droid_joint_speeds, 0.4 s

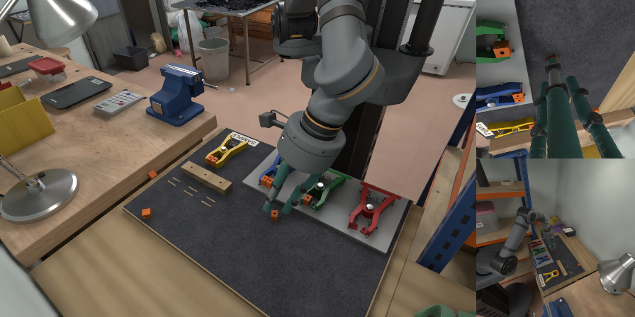R joints 43 -81 44 88 -39 62 -95, 551 68 67, 15 -28 -95, 76 64 -7, 33. Torso joints 761. Base. Camera 902 260 529, -59 -48 -65, -59 81 -7

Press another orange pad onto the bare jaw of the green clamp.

[0.10, 0.33, 0.04, -0.02, 0.92, -0.25, -1.56, 0.74, 0.000, 0.000, 0.000, 0.000]
